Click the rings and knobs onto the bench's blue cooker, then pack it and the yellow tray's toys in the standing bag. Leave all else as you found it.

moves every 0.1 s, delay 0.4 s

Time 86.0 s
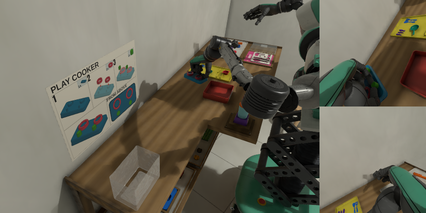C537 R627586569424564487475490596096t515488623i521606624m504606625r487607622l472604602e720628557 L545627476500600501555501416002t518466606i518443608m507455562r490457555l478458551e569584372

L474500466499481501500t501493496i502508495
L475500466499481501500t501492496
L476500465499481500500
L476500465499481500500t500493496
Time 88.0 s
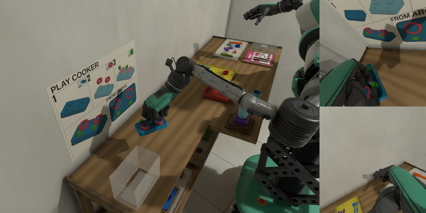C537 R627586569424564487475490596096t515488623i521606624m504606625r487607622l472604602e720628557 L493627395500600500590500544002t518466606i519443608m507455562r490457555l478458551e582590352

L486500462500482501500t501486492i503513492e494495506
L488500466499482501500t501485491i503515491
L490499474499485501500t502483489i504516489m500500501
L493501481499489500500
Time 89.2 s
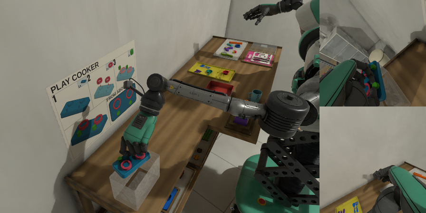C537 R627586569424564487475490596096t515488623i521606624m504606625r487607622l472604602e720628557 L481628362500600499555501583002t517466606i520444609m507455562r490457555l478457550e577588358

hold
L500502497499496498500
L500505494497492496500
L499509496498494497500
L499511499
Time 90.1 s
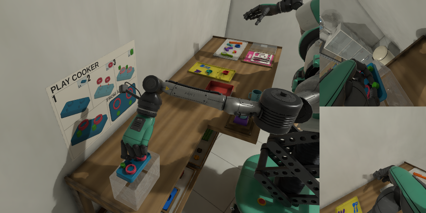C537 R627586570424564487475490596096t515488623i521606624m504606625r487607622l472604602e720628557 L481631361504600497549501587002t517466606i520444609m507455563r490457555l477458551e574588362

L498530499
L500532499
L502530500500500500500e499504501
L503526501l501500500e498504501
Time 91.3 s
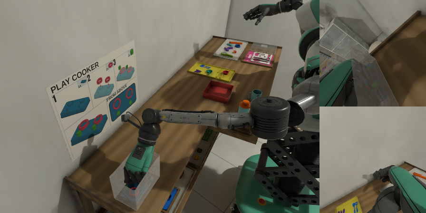C537 R627586569424564487475490596096t515488623i521606624m504606625r487607622l472604602e720628557 L480659360504600496549501587002t517466607i519444608m507455563r490457556l478458551e573596364

Lt500494497
Li501506497
Lt500493497i501507497
Lt501493496
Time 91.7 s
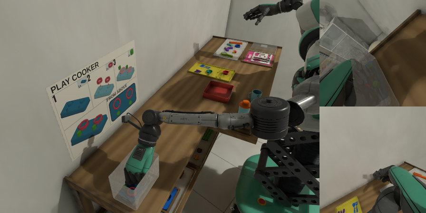C537 R627586569424564487475490596096t515488623i521606624m504606625r487607622l472604602e720628557 L480660360504600497549501587000t518462605i519448606m507455563r490457556l478458551e573596364

hold
Lt501492496i502508496
hold
hold
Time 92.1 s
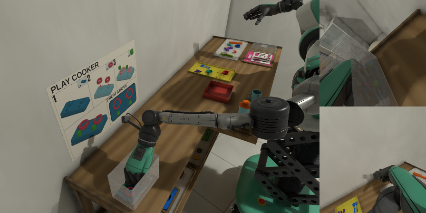C537 R627586569424564487475490596096t515488623i521606624m504606625r487607622l472604602e720628557 L480660360504600496549501587000t518462606i519449607m507455563r490457555l478458551e573596364

hold
hold
hold
hold
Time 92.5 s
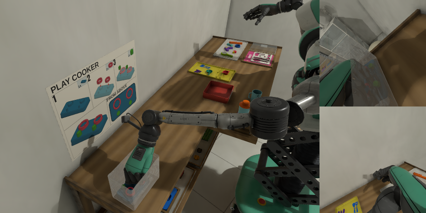C537 R627586569424564487475490596096t515488623i521606624m504606625r487607622l472604602e720628557 L480660360504600496549501587000t518462606i519449607m507455563r490457555l478458551e573596364

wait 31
Lt501491495
Lt501494497i501504497m500501502r500501502l500500501
Lt500501499i499496499m500503504r500504503l501503503
Lt500508501i499488500m499501509r500502508l501502505
Lt500510502i498487501m500500506r500501505l501502507
Li498488502m500500503r500500504
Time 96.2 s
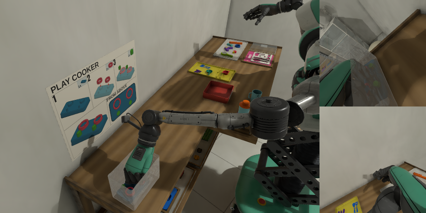C537 R627586569424564487475490596096t515488623i521606624m504606625r487607622l472604602e720628557 L480660360504600496549501587000t518462606i519449607m507455563r490457556l478458551e573596364

Lt500503500m500500502r500500502
Li500499500m500500504r500500502
Li500501500r500500502l500500501
Li500502500r500500502
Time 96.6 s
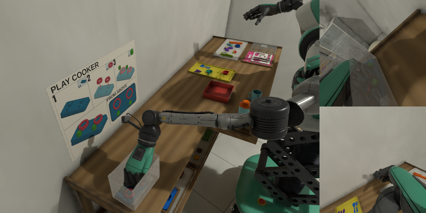C537 R627586569424564487475490596096t515488623i521606624m504606625r487607622l472604602e720628557 L480660360504600496549501587008t518469607i518437607m506456571r490460562l479461557e573596364

hold
hold
Li500501500
L499499501501500501500
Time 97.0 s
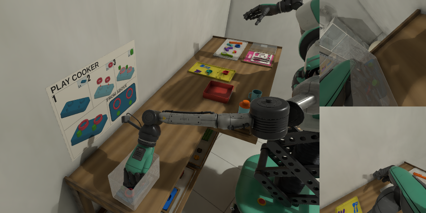C537 R627586569424564487475490596096t515488623i521606624m504606625r487607622l472604602e720628557 L480660360504600496549501587011t518471607i517434608m507457574r490460565l479461559e573596364

L498499502502501502500
L498499502502502503500
L497499503503502504500
L496498503504502505500
L497498503503502505500
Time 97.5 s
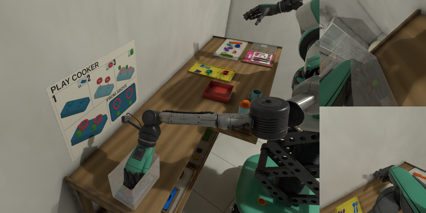C537 R627586569424564487475490596096t515488623i521606624m504606625r487607622l472604602e720628557 L480660360503600497549501587010t518471607i518436608m507457575r490460566l478461560e573596364

L497499502503501504500
L497499502503501503500
hold
hold
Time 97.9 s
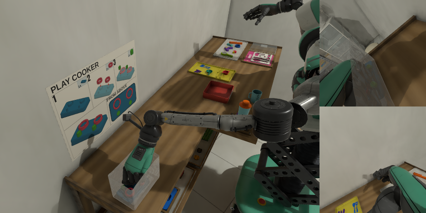C537 R627586569424564487475490596096t515488623i521606624m504606625r487607622l472604602e720628557 L478659362497600502552500585010t518471607i518436608m507457575r490460566l478461560e575596361

hold
L501500499
L501501498
L501502498
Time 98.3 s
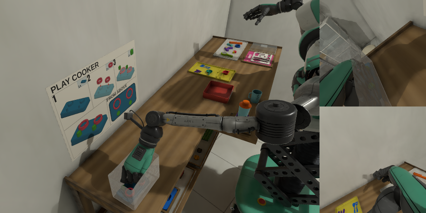C537 R627586569424564487475490596096t515488623i521606624m504606625r487607622l472604602e720628557 L477659363494600505553499585010t518471607i518436608m507457575r490460566l478461560e575596360

L501503499
L501504500
L501504500
L500499500i500499501
hold
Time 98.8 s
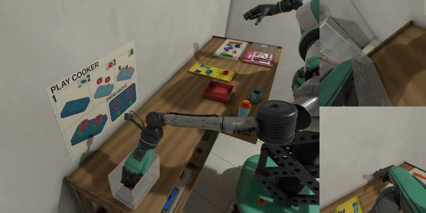C537 R627586569424564487475490596096t515488623i521606624m504606625r487607622l472604602e720628557 L477660362494600505553499585010t518471607i518436608m507457575r490460566l478461560e576596360

hold
hold
hold
hold
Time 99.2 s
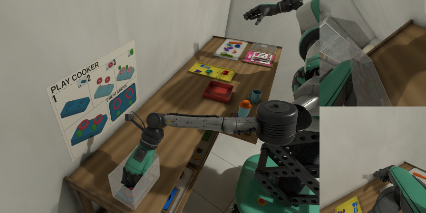C537 R627586570424564487475490596096t515488623i521606624m504606625r487607622l472604602e720628557 L477660362493600505553499585009t518471606i518436607m507457575r490460566l478461560e576596360

L500500499t500497500i500503500
L500499498t500495500i501505500
Li501505500
Li501505500
Li500503500
Lt500501499i500502499m500500499
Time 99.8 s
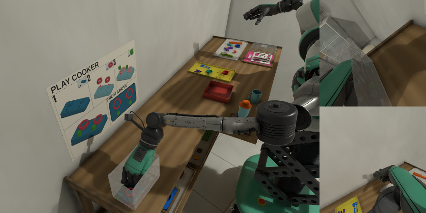C537 R627586569424564487475490596096t515488623i521606624m504606625r487607622l472604602e720628557 L477660362494600505553499585008t518469607i518437608m507457575r490460566l478461560e576596360

Lt500498498i500504497m500500497r500500497l501499498
Lt500494497i501507496
Lm500500497r500500497l501500497
Lm500500497r500500497l501500497
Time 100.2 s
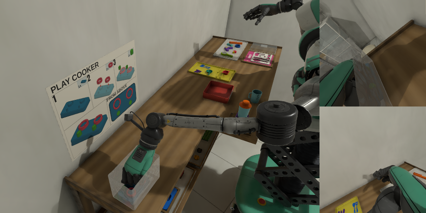C537 R627586569424564487475490596096t515488623i521606624m504606625r487607622l472604602e720628557 L477660362494600505553499585003t518467607i519441609m507457575r490460566l478461560e576596360

Lm500500497r500500497
L500498500t501494497m500500497r500500497l500500498
L500496500i501507497m500500497r500500497l500500498
L501495500
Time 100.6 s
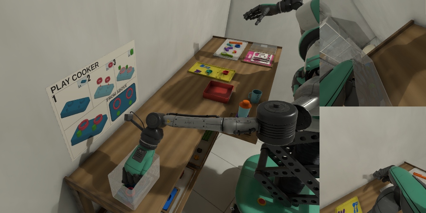C537 R627586569424564487475490596096t515488623i521606624m504606625r487607622l472604602e720628557 L477660362494600505553499585002t518467606i518442607m507456571r490460563l479461557e576596360

L501495500m500500497r500499498l500499498
L500496500
hold
Lt500494497m500499498r499499498l500499499
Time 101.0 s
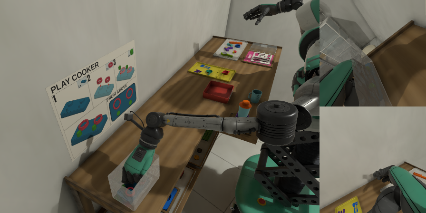C537 R627586569424564487475490596096t515488623i521606624m504606625r487607622l472604602e720628557 L477659362494600505553499585002t518466606i518442608m507456567r490460559l479461554e576596360

hold
hold
L500502500r500498499l500499499
L500505500
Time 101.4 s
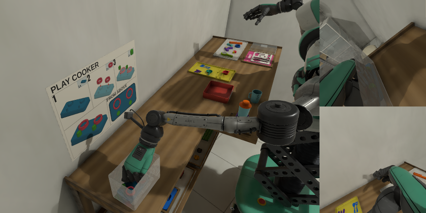C537 R627586569424564487475490596096t515488623i521606624m504606625r487607622l472604602e720628557 L477657362494600505553499585002t518466606i518442608m507456565r490459558l479460552e576596359

L501505500
L501503500
L500501499
hold
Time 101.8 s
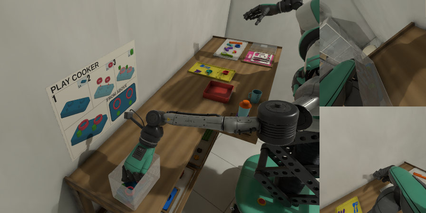C537 R627586569424564487475490596096t515488623i521606624m504606625r487607622l472604602e720628557 L477658362494600505553499585003t517466606i518442608m507455563r490457556l478458551e576596360

hold
hold
hold
hold
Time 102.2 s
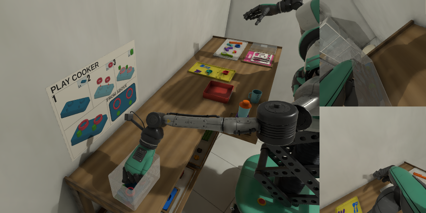C537 R627586569424564487475490596096t515488623i521606624m504606625r487607622l472604602e720628557 L477659362494600505553499585003t517466606i518442608m507455563r490457556l478458551e576596360

hold
hold
hold
hold
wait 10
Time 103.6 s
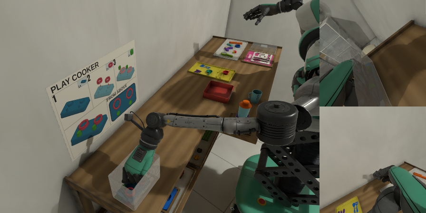C537 R627586569424564487475490596096t515488623i521606624m504606625r487607622l472604602e720628557 L477659362494600505553499585003t517466606i518442608m507455563r490457556l478458551e576596360

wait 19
Lt501495498i501505498m500500501r500501502l500501501
Lt501500500i500499499m500501506r500504503l501502504
Lt500504502i499494500m500501509r500502508l501501505
Lt499504500i499494500m499499507r500501505l501502507
Lt499504500i499495500m499500505r500500503
Lt500501499i500498500m500500502r500500502
Lm500500502r500500502
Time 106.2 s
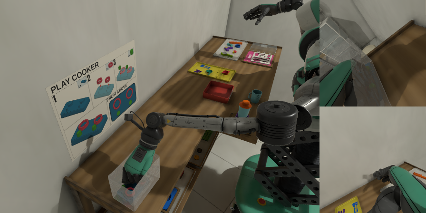C537 R627586569424564487475490596096t515488623i521606624m504606625r487607622l472604602e720628557 L477659362494600505553499585003t518467606i518441608m507456567r490460558l478460553e576596360

Lm500500501r500500502l500500501
Lr500500502
hold
L500496500
L500491500
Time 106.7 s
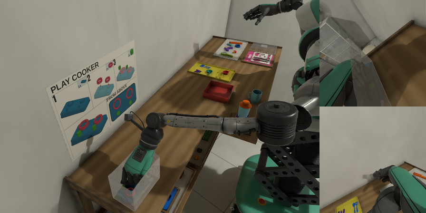C537 R627586569424564487475490596096t515488623i521606624m504606625r487607622l472604602e720628557 L477659362494600505553499585010t517470606i518435608m506456574r490460565l478461560e576596360

L499483497
L497474493
L496462493
L498452496
L500447502
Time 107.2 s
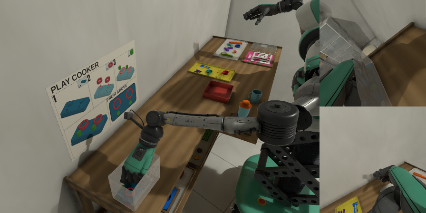C537 R627586569424564487475490596096t515488623i521606624m504606625r487607622l472604602e720628557 L477657362494600505553499585010t517470606i518435608m506456574r490460566l478461560e576596359

L502448509499501501500
L506465523498505507500e509491489
L512486537497509514500
L516501547497512518500
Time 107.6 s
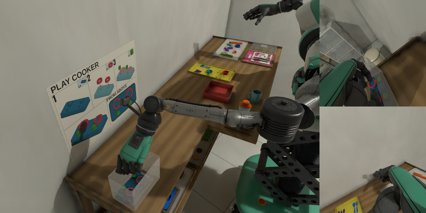C537 R627586569424564487475490596096t515488623i521606624m504606625r487607622l472604602e720628557 L476639359493600505553499585010t517470606i518435608m506456574r490460566l478461560e576593359

L518506552497513519500
L518507554497513519500
L518508554497513518500
L518508553498513518500
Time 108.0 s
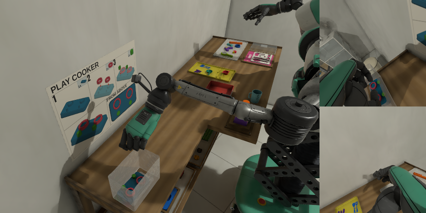C537 R627586570424564487475490596096t515488623i521606624m504606625r487607622l472604602e720628558 L479627371480598503560510580010t517470606i518435608m506456574r490460566l478461560e580590354

L518508553498513518500
L518508552497513518500
L519509552497513518500
L519508551498513512500e488500511
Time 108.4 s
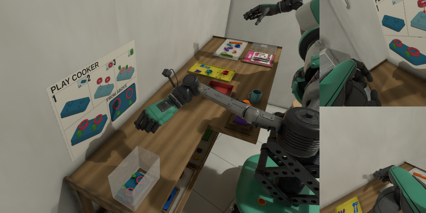C537 R627586570424564487475490596096t515488623i521606624m504606625r487607622l472604602e720628558 L486630394454589504568532566010t517470606i518435608m506456574r490460566l478461560e586594348

L518507551498513505500
L518505550498513502500
L520507550498513500500
L521506549498513500500e485499518
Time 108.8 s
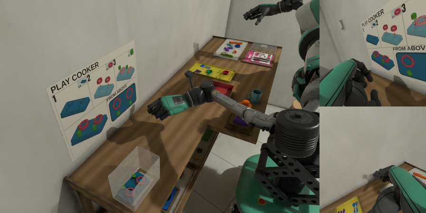C537 R627586569424564487475490596096t515488623i521606624m504606625r487607622l472604602e720628558 L494633417434574511568553551010t517470606i518435608m506456574r490460566l478461560e584596350

L521505549498513501500e485499519
L522505549498514501500e485499522
L523507548498514500500
L523506548498513501500
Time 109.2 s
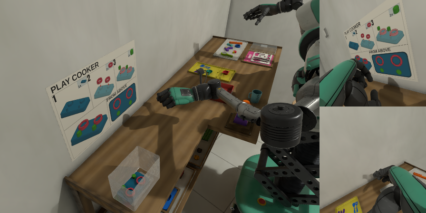C537 R627586569424564487475490596096t515488623i521606624m504606625r487607622l472604602e720628557 L502636439435573522575556536010t517470606i518435608m506456574r490460566l478461560e578596357

L524506548498513501500
L525506548498514501500e487501527
L525505547499514501500e489501528
L526505546499514501500e490501529
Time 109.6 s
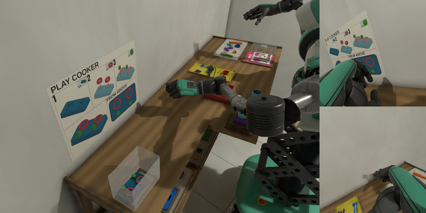C537 R627586569424564487475490596096t515488623i521606624m504606625r487607622l472604602e720628557 L512638460439573532579558518010t517470606i518435608m506456574r490460566l478461560e571596367

L527505546499513501500e491502530
L528506546498513501500e492504532
L528505546498513502500e493502532
L529506545496513500500e495501533
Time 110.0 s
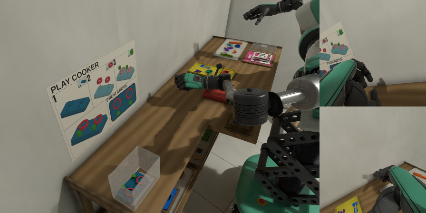C537 R627586570424564488475490596096t515488623i521606624m504606625r487607622l472604602e720628557 L525641484446573542580560498010t517470606i518435608m506456574r490460566l478461560e565597382

L529504545494513498500e497499534
L530503545489514494500e498491535
L530505545484515492500e500485538
L530504546482514491500e503483542
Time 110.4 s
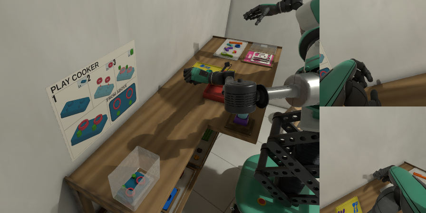C537 R627586569424564487475490596096t515488623i521606624m504606625r487607622l472604602e720628557 L536644502452573548577562483010t517470606i518435608m506456574r490460566l478461560e562598393

L531503546482514490500e507483545
L532504545482514490500e511484547
L532503545482514491500
L532504544482514491500
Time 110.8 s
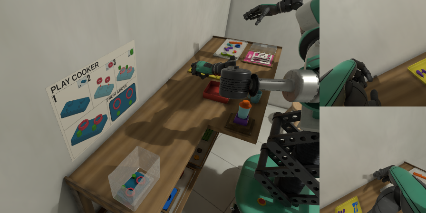C537 R627586569424564488475490596096t515488623i521606624m504606625r487607622l472604602e720628557 L549646521468585541576549457010t517470606i518435608m506456574r490460566l478461560e562595409

L530504543483513491500
L525504536485512492500
L518504526489509494500
L511505516494505496500e514513521
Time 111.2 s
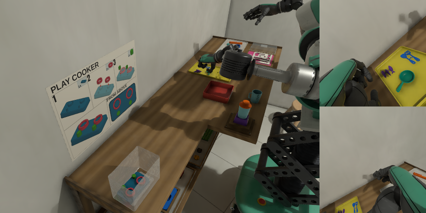C537 R627586569424564488475490596096t515488623i521606624m504606625r487607622l472604602e720628557 L565649542490598517568520429010t517470606i518435608m506456574r490460566l478461560e569589435

L508507510e508517511
L504506505500500500500e504513505
hold
hold
